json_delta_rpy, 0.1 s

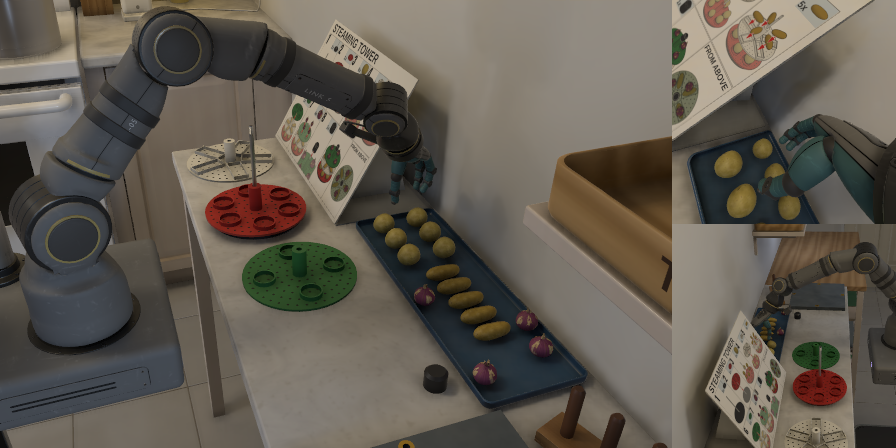R 601 101 98, -4 7 -100, 90 44 0, 53, tips 13 7 104, 18 72 106, 3 72 105. Base. Camera 145 -779 639, 29 80 -53, 94 -34 1

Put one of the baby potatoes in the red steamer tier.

{"arm": {"position": {"x": 8.2, "y": -4.5, "z": -9.9}, "rotation": {"roll": -0.7, "pitch": -0.4, "yaw": -0.4}}}
